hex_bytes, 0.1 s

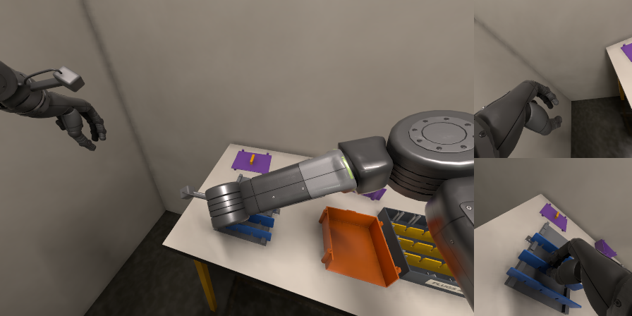R 3 447 331, 3 100 9, 32 -9 94, 0, tips 15 41 124, 25 53 126, 6 53 125, -9 41 57, -20 38 54. L -350 222 374, -1 99 10, 15 10 -98, 23, tips 15 -28 124, 24 -65 125, 6 -65 125, -10 -40 66, -22 -39 60. Base. Camera 495, -1 60 80, 100 1 0

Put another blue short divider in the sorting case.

7D78177238047FC825FFF800800800800800800800800800800800800800800800800800800800800800C32800800800800800800800800800800800800800800800800800800
